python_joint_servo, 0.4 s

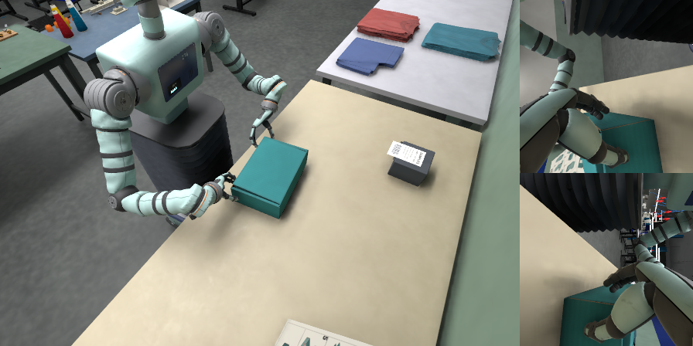R joints 15 33 1 110 124 -112 -75, 410 -196 831, 45 42 -79, -61 79 8, 57, tips 10 9 105, 18 79 105, 3 79 105. L joints 24 25 -21 120 96 -95 -62, 402 47 845, 51 -37 -78, 58 81 -1, 57, tips 10 -10 105, 18 -79 106, 3 -79 105. Torso joints 217. Base. Camera 750 -586 1579, -32 52 -79, 88 47 -4
right.servo_j([0.270, 0.579, 0.009, 1.927, 2.162, -1.948, -1.309])
right.gripper.move(0.057)
right.move_thumb(0.010, 0.009, 0.105)
right.move_index(0.018, 0.079, 0.105)
right.move_middle(0.003, 0.079, 0.105)
left.servo_j([0.418, 0.437, -0.368, 2.090, 1.669, -1.659, -1.081])
left.gripper.move(0.057)
left.move_thumb(0.010, -0.010, 0.105)
left.move_index(0.018, -0.079, 0.106)
left.move_middle(0.003, -0.079, 0.105)
torso.move(0.217)
base.move(0.000, 0.000, 0.000)

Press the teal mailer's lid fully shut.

right.servo_j([0.272, 0.581, 0.010, 1.926, 2.165, -1.949, -1.310])
right.gripper.move(0.066)
right.move_thumb(0.013, 0.001, 0.105)
right.move_middle(0.004, 0.080, 0.105)
left.servo_j([0.608, 0.463, -0.557, 2.239, 1.495, -1.861, -0.919])
left.gripper.move(0.066)
left.move_thumb(0.013, 0.000, 0.104)
